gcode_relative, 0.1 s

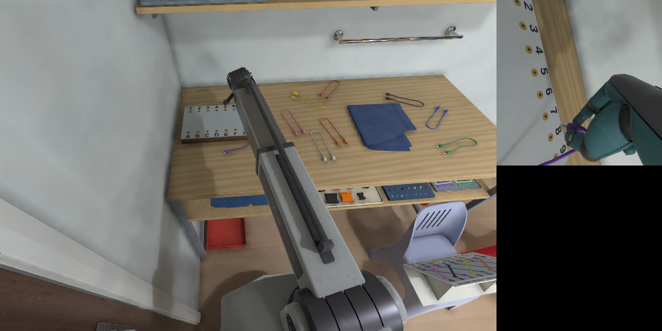R 895 115 947, 21 -43 -88, 89 45 0, 0, tips 17 39 122, 16 61 122, 7 33 76, -8 30 68, -18 30 61. Base. Head -5 53. Camera 28 166 1606, 60 -5 -80, -8 -100 0

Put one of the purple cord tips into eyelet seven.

G91 G1 X6.7 Y2.2 Z-0.3 A-3.5 B-1.4 C2.0 S0.0
M100 (index) -0.1 1.2 0.0
